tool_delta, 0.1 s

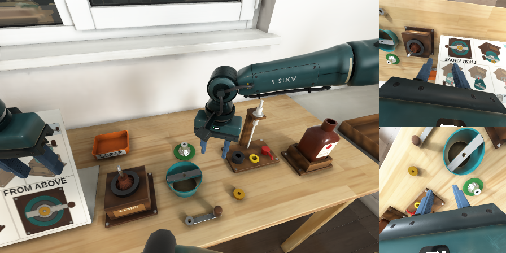R 69 386 338, -1 100 -1, -96 -1 29, 48. L -276 274 197, -3 99 15, -99 -1 -14, 48. Base. Head -8 41. Camera 499, 0 66 76, 100 0 0

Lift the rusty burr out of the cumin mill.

R481536490500500518500 L483452519501495500500 B500500500
